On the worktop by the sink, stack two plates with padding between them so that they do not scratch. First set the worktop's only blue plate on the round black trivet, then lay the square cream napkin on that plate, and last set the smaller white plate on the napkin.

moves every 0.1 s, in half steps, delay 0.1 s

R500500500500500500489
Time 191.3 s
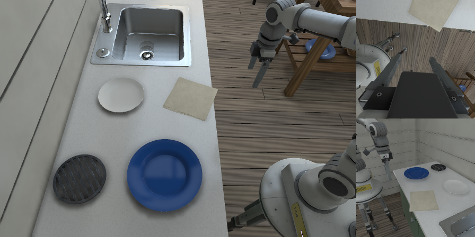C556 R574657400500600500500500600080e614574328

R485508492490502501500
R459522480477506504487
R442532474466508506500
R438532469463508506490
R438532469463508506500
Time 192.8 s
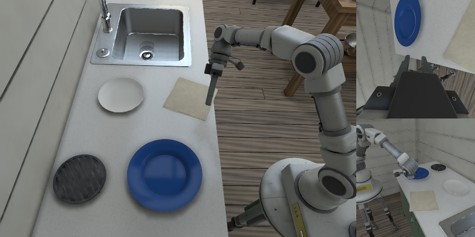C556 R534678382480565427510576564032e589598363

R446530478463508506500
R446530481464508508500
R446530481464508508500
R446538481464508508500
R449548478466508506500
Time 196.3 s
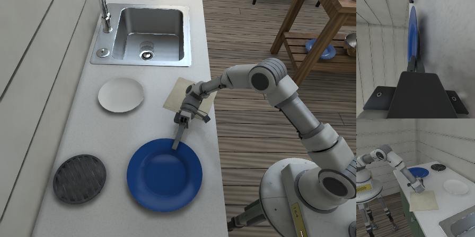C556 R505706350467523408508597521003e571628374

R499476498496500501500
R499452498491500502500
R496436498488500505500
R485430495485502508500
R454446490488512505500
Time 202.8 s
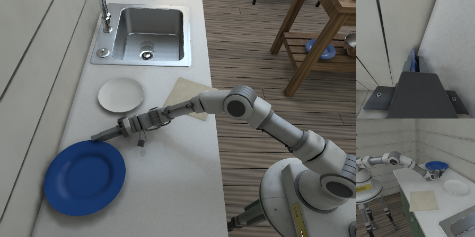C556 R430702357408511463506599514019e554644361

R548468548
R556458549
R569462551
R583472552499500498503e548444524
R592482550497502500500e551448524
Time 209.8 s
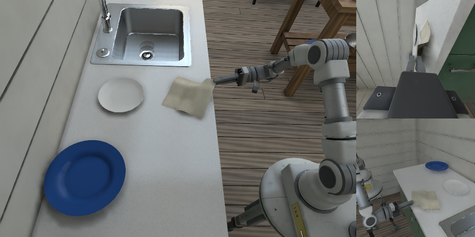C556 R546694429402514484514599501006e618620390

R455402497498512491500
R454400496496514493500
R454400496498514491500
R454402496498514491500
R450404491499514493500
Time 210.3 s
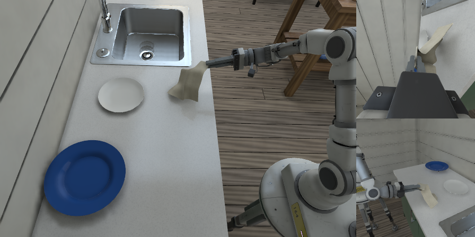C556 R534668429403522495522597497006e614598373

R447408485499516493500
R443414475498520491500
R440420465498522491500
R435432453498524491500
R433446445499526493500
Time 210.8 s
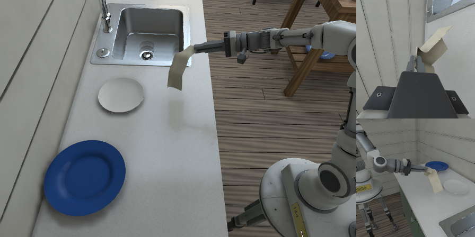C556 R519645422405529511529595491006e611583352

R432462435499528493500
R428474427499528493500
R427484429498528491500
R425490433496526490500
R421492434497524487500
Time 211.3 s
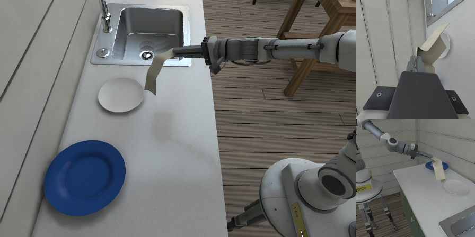C556 R500637405413536533532593481006e611575332

R418494437495522486500
R415496436493522483500
R414498442494520481500
R411498448494518481500
R410500449493518480500
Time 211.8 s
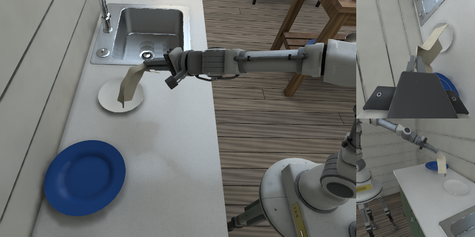C556 R478636389428551547541586470006e601577327

R411500450493518480500
R410500446493516480500
R411500448493516483500
R415500449494514484500
R428500457496508490500
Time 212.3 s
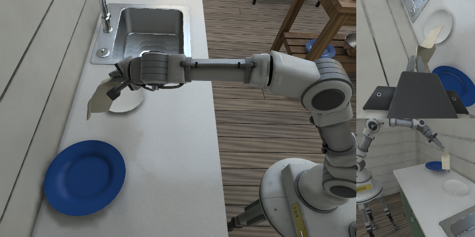C556 R454636375446566552550575456006e576589330

R440498465499504496500
R464496481
hold
hold
hold
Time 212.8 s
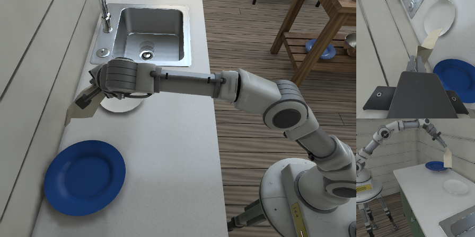C556 R444636369450569553551573454006e560603328

R483528496505498512500
R468556491507496523500
R460572485508496527500
R463566485510496526500
R464568484510496526500
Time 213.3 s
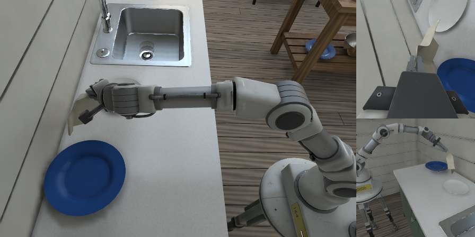C556 R437647367439557555540582459006e561601326

R470568481511496525500e478518445
R495560467516504512500e479518431
R521548452521514500500e482516425
R537538446525520492500e486516430
R542538447525522489500e486522435
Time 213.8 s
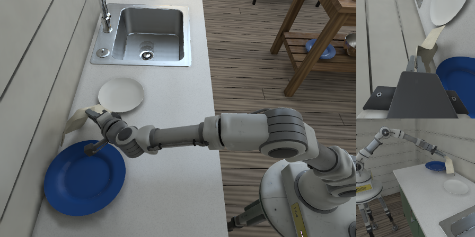C556 R436662358436542564530591471006e557605311

R543538446523524487500
R543536443523524487500
R541538440520522490500
R535536437516518494500
R524534431505512503500
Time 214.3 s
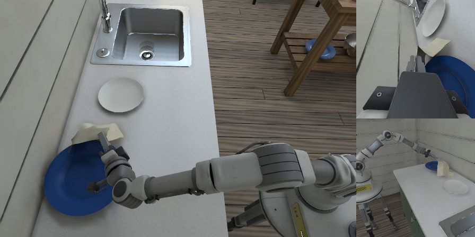C556 R447672343454532583535592484006e553612296

R513534427495508512500
R509534425488504516500
R508534424488504516500
R506534422488502516500
R505536424489500512500
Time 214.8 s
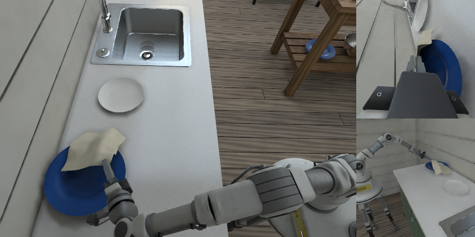C556 R450681324455532584523594476006e552618285

R503540434493490501500
R501548441498480489500
R499550450501472480500
R497546454501472477500
R498528470501482486500
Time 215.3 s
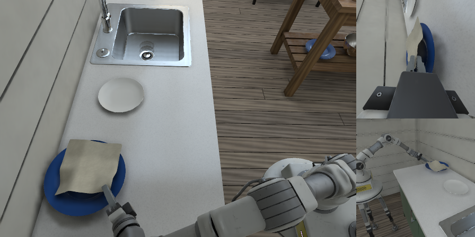C556 R450693308446538575533592477006e552621280

hold
hold
hold
hold
R500500500500500500511
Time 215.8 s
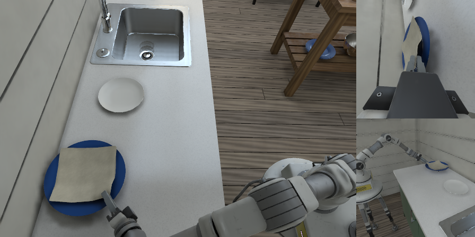C556 R450695305444540572538590479006e553621280

hold
hold
hold
R503500497
R512498487
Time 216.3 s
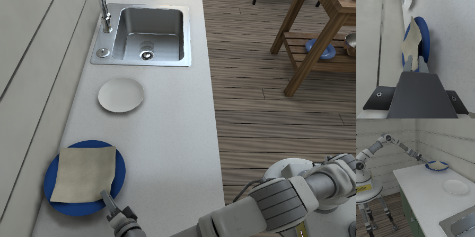C556 R450695305444540572538590479017e553620280

R523494472
R529492461e519486476
R531488462
R534472478
R535460501497502500503
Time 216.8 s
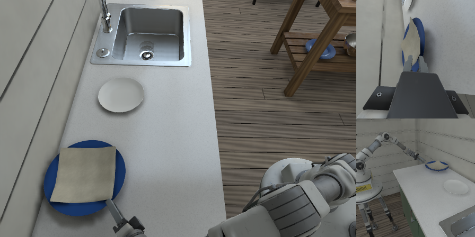C556 R457693297443540572538590479017e556617276

R527468548496502501500
R517486589496500501500
R511498615494500502500
R511500613494500502503
R511500615494502502500
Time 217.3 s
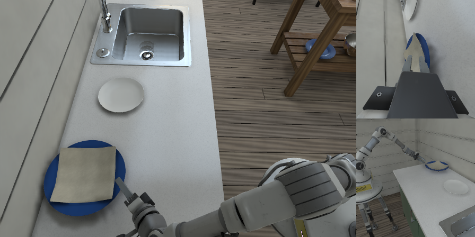C556 R462688312443542571536590476020e561606283

R513502614494500502500
R514504616494500502500
R515506614494500500500
R514506613494500500500
R515506614494500502500
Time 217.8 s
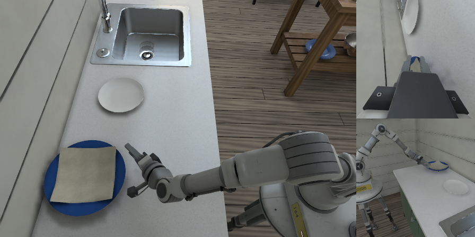C556 R466689345443545569535589471023e563600295

R517508613494500502500
R518510612494500502500
R518510612494500502500
R517514610494500502500
R513526603496500501500
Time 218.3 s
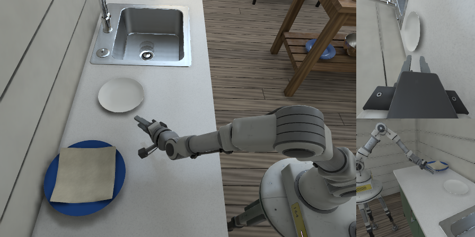C556 R471691375442547566533588466023e562599309

R504536587496500501500
R489538560
R479534543
R477520523
R488506513
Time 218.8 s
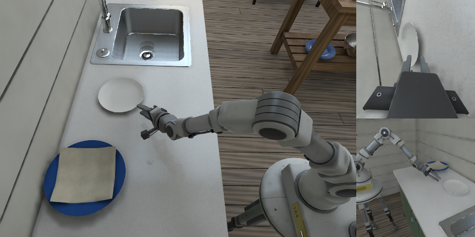C556 R469700393442548565532588464023e557605322

hold
R498500501
hold
hold
R491518508
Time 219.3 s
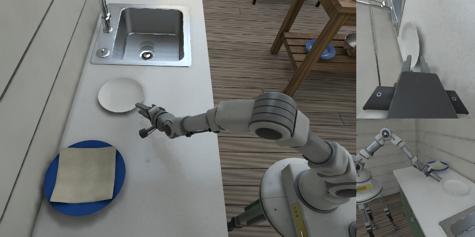C556 R468700394441548565532588464023e556607323

R483532517
R479536524
R479524524
R477516523
R479506524
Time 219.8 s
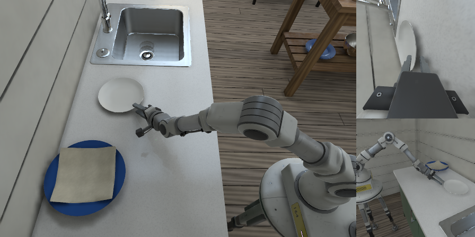C556 R463707399441548565532588464023e552614326

R482500522
R483500517
hold
R497500503
hold
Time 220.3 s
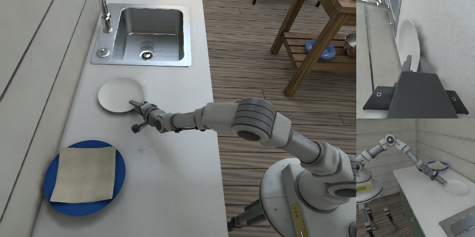C556 R460707403442548565532588464023e549618328

R498500501500500500477
hold
hold
hold
R500496500501500502500
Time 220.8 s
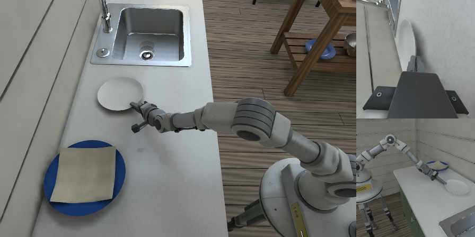C556 R459707403442548565532587464003e549618328

hold
hold
hold
hold
hold
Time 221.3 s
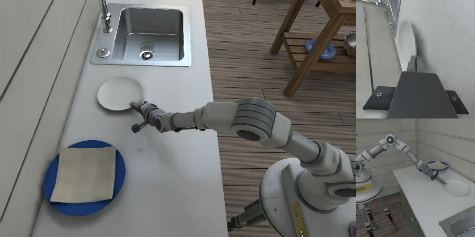C556 R460707403442549565533587464003e549618328

R499496498
hold
hold
R498496501
hold
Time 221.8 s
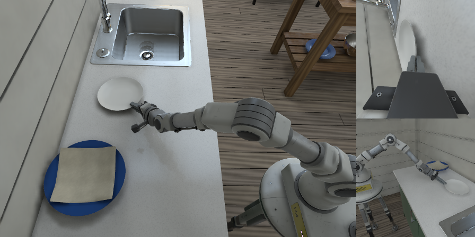C556 R459707403442549565533587464003e549618328

R500490500
R500480500
R500462500
R500446500504500505500
R500448500
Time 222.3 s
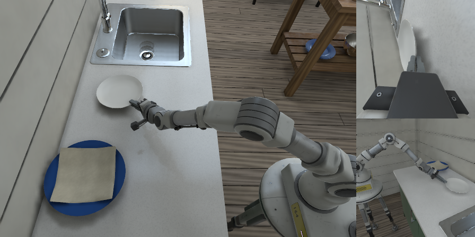C556 R459702403442549565532587464003e550616327

R501470502505500503500
R500492500
hold
Re496504493
hold
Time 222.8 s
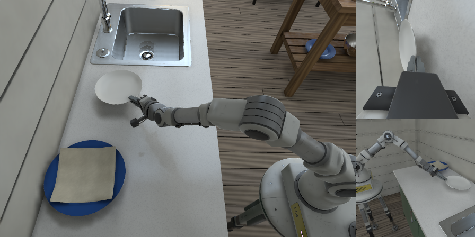C556 R459697403441547566531588466003e552612325

hold
hold
hold
R499468498504500505500
R498442491505498506500
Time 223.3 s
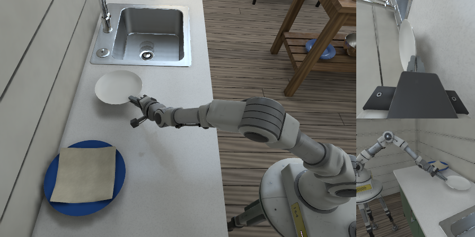C556 R459697403441547566531588466003e552613324

R495430470505490506500
R491444441504480505500
R488464420504472505500
R487480400503466503500
R486492393501466502500
